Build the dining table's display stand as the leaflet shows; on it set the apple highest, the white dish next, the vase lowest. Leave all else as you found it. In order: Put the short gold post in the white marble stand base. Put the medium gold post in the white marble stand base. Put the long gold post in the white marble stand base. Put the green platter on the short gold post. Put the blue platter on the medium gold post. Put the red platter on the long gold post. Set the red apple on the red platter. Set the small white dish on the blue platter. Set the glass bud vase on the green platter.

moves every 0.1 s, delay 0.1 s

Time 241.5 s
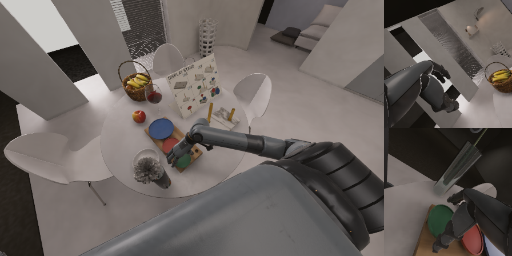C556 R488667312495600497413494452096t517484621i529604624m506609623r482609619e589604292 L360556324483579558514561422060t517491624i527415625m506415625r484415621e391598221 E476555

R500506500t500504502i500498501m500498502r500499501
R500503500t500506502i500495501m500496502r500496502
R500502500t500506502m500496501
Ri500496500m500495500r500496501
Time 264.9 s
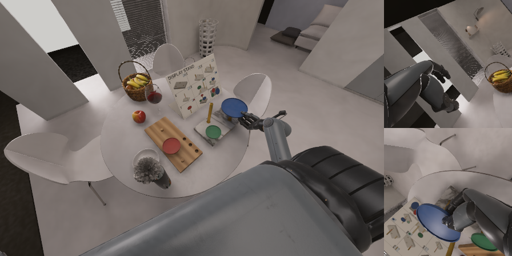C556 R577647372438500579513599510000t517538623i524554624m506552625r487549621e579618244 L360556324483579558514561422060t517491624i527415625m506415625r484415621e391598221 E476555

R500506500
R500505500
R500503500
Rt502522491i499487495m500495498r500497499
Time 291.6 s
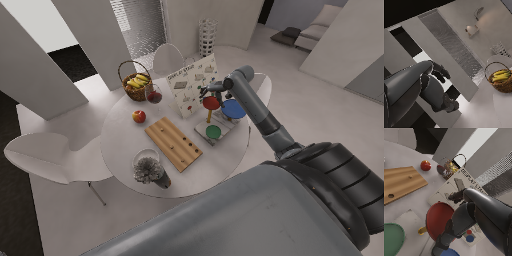C556 R529624380500600506420497560096t516477617i530613620m506615620r481615616e588606290 L360556324483579558514561422060t517491624i527415625m506415625r484415621e391598221 E476555

R500483500t500501500i500504497
R501490500
R500495500t500501499
R500498500t500501500
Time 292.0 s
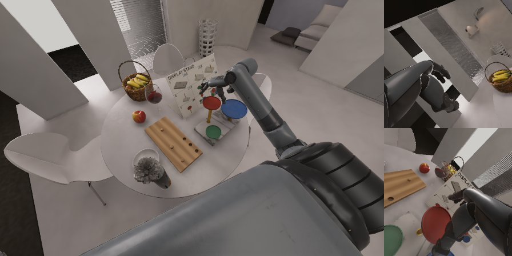C556 R529619380500600506420497560096t517478617i530613620m506616620r481616616e588605292 L360556324483579558514561422060t517491624i527415625m506415625r484415621e391598221 E476555

hold
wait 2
B500500503
B500500514
B500500529
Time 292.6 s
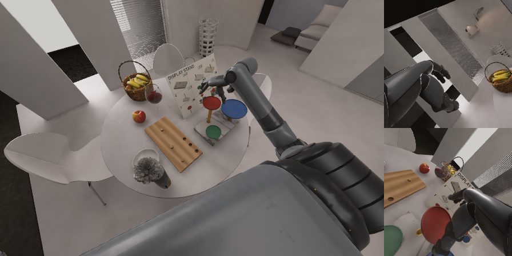C556 R529619380500600506420497560096t517479617i530613620m506616620r481616616e587604293 L360556324483579558514560422060t517491624i527415625m506415625r484415621e391598220 E476555

R498500499 L498500498 B500500545
R497499499 B500500556
R497499499 B500500564
L499500499 B500500570
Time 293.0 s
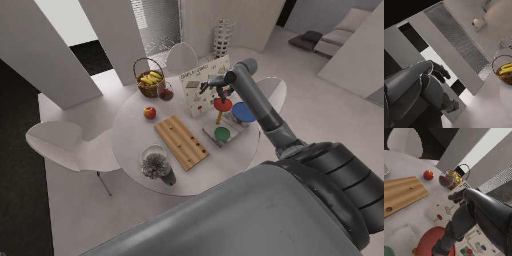C556 R529619380500600506420496559096t517479617i530613620m506616620r481616616e586604294 L359556324483579558514560422060t517491624i527415625m506415625r484415621e391598218 E476555

R500500500 L500500499500499500500 B500500573
B500500572
B500500569
B500500561
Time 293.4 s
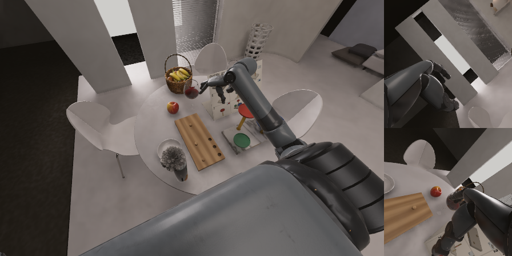C556 R529619380500600505420497559096t517479617i530613620m506616620r481616616e586604294 L359556324483579558515560422060t517491624i527415625m506415625r484415621e391598218 E476555

B500500551
L501499501 B500500539
R502500500 L502499501 B500500524
L502499501 B500500509
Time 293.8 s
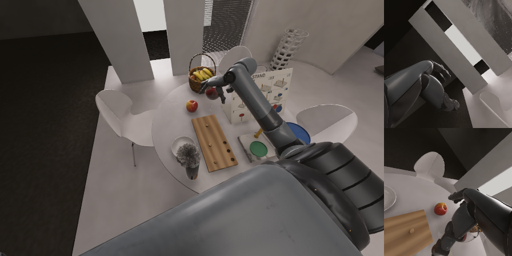C556 R529619380500600506420497559096t517479617i530613620m506616620r481616616e588604293 L359556324483579558515561422060t517491624i527415625m506415625r484415621e392598220 E476555

R503500500 L502500502500501501500
hold
L501499500500500500500
hold
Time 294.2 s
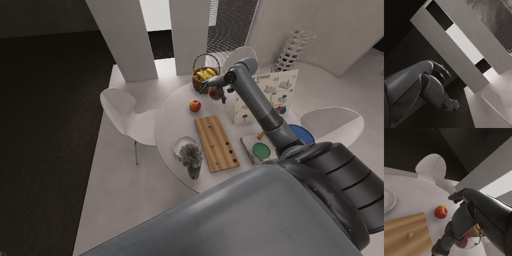C556 R529619380500600506420497559096t517479617i530613620m506616620r481616616e588604292 L360556324483579558514561422060t517491624i527415625m506415625r484415621e391598221 E476555

hold
hold
L500500500
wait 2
R497502502500503500500
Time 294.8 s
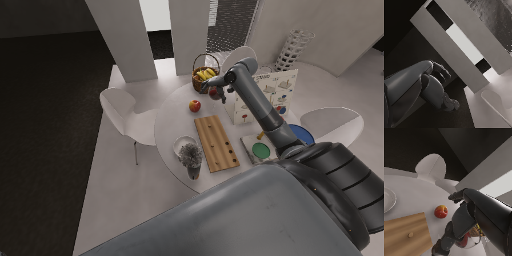C556 R529619380500600506420497559096t517479617i530613620m506616620r481616616e588604292 L360555324483579558514561422060t517491624i527415625m506415625r484415621e391598221 E476555

R494505504500506500500t500502501i500499499m500498501r500498502
R488510510500511500500
R482517518499515501500t500503502i500497501m500498502
R477524525499517501500t500502501i500499500m500500499r500496502
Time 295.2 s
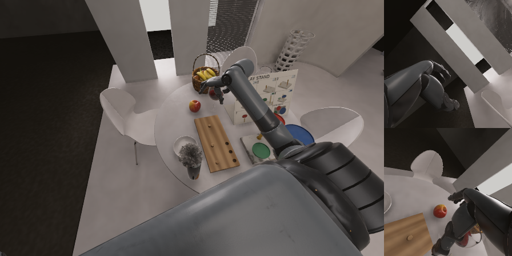C556 R525623383500600505428497569096t517480618i529609622m506614621r481614618e583607294 L360555324483579558514561422060t517491624i527415625m506415625r484415621e391598221 E476555

R474528531500519500500t500505502i500494502m500499500r501493503
R474530535500519500500t500504502i500499500m500495503
R477529536499519501500t500504502m500497502
R482527536499519501500t500503502m500496503
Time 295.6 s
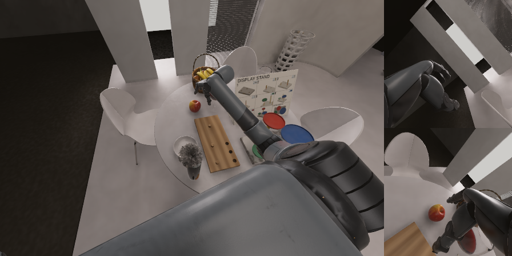C556 R515635397501600502449498586096t517485620i529601625m506611622r482608620e569608302 L360556324483579558514561422060t517491624i527415625m506415625r484415621e391598221 E476555

R487524535500519501500t500501500i500504499m500500499
R491520530500518501500t500504501i500501500m500498501
R495515523500516500500t500501500i500504498m500498501
R498510515500512500500t500501501i500503499
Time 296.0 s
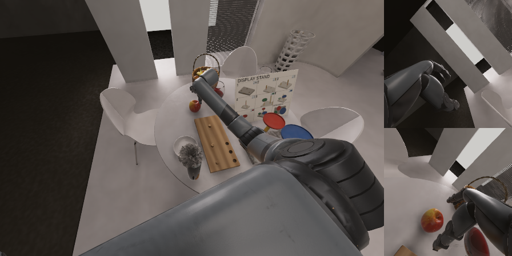C556 R510645411500600500475500597096t517488622i529603625m506609623r482607621e556606309 L360556324483579558514561422060t517491624i527415625m506415625r484415621e391598221 E476555

R499505507500507500500
R500502502
Rt500499500
Rt500499500
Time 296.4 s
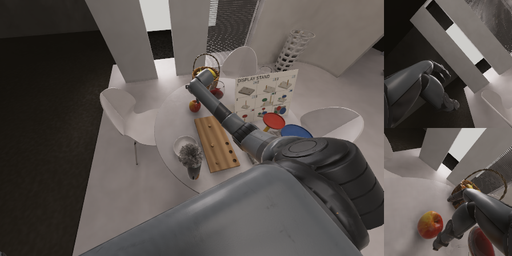C556 R510647414500600500484500599096t517488622i529606623m506608624r482607621e553606310 L360555324483579558514561422060t517491624i527415625m506415625r484415621e391598221 E476555

hold
hold
R500503500
R499508500
R498513500500501500500
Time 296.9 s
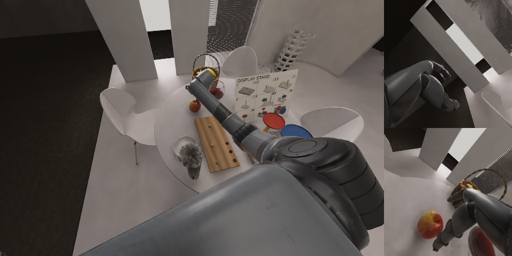C556 R510648414500600500483500599096t517487622i529606623m506608624r482607621e553606310 L360555324483579558514561422060t517491624i527415625m506415625r484415621e391598221 E476555

R497517500
R496521500
R496523500
R497522500
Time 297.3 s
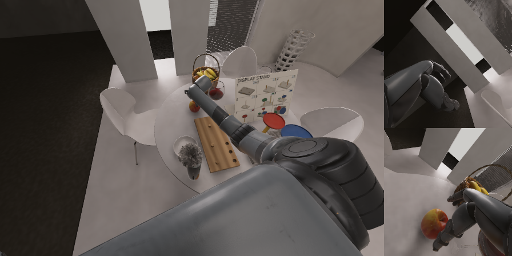C556 R508657414500600500484500599096t517487622i529606623m506608624r482607621e550606309 L360556324483579558514561422060t517491624i527415625m506415625r484415621e391598221 E476555

R498522499
R499521499
R500520500
R500518501
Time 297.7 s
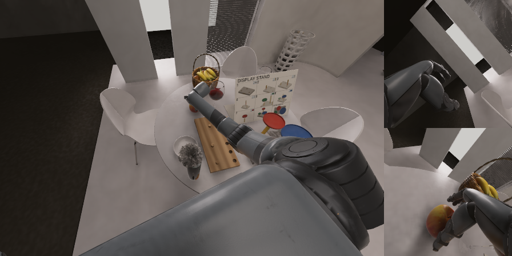C556 R508666414500600500484500599096t517487622i529606623m506608624r482607621e548606309 L360555324483579558514561422060t517491624i527415625m506415625r484415621e391598221 E476555

R500516500
R500512500
R500508500t500505502i500498501m500498501r500496500
R500505500t500511502i499492501m500492500r501491500
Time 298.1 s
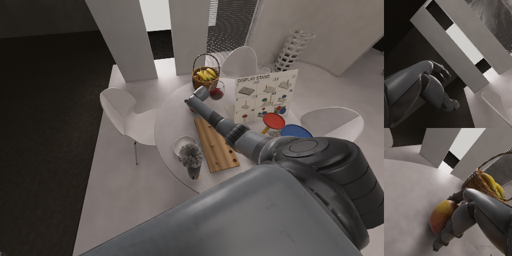C556 R507672414500600500484500599096t517487622i529606624m506607624r482606621e546606309 L360555324483579558514561422060t517491624i527415625m506415625r484415621e391598221 E476555

R500503500t500502501i499489501m500488500r501487500
R500503500t500497499i499490500m500489500r501487500
Ri499490500m500488500r501487500
Rt500499500i500498500m500497500r500496500
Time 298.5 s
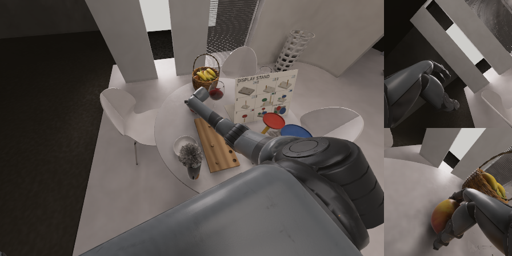C556 R507673414500600500484500599089t517487622i528592625m506594625r484590621e545606309 L360555324483579558514561422060t517491624i527415625m506415625r484415621e391598221 E476555

Rt500506502i500499501m500501500
Rt500513503i500497501m500502500
Rt500520504i499492501m500498500
Ri499490500
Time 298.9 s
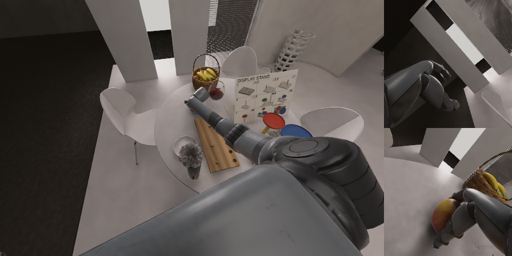C556 R507673414500600500484500599081t517495624i528592625m506593625r484590621e545606309 L360555324483579558514561422060t517491624i527415625m506415625r484415621e391598221 E476555

Rt500517503i499485500m500492500r500498500
R501497500t501516503i499485500m500492500r500495500
R501494500t501517503
R500488500
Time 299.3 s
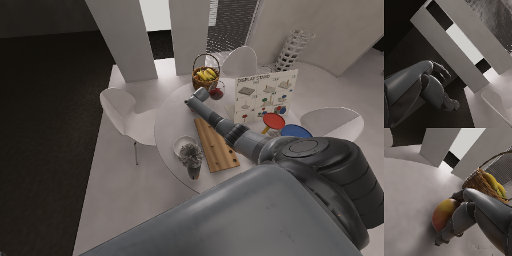C556 R508672413500600500484500599080t516494624i527590625m506591625r484586621e546606309 L360556324483579558514561422060t517491624i527415625m506415625r484415621e391598221 E476555

R499481499t502520503i499487500
R500473498
R500468497
R500463497
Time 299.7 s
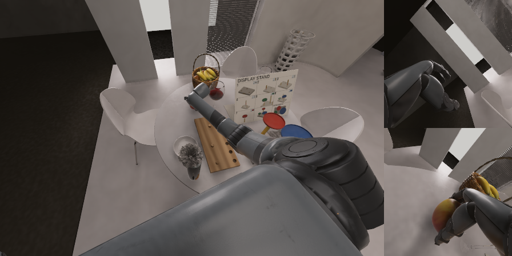C556 R507662413500600500484500599077t516497624i527589625m506591625r484585621e549607308 L360556324483579558514561422060t517491624i527415625m506415625r484415621e391598221 E476555

R500458496
R500453493
R500452490
R500451487t502516502i499486500m500493499
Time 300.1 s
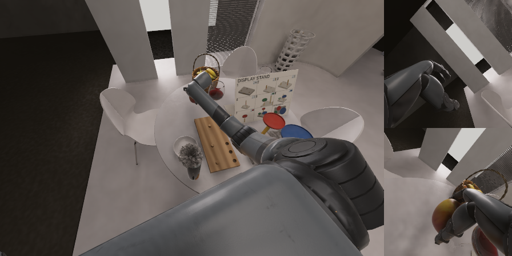C556 R507643410500600500484500599077t516497624i527589625m506591625r484585621e553607307 L360556324483579558514561422060t517491624i527415625m506415625r484415621e391598221 E476555

R500452484e509498501
R500454481
R500455478
R500457476
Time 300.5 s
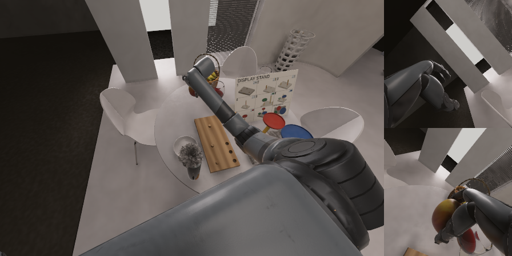C556 R507623402500600501484499599076t517497624i527589625m506591625r484585621e556607307 L360556324483579558514561422060t517491624i527415625m506415625r484415621e391598221 E476555

R500460476
R500467479
R500477485
R500488492
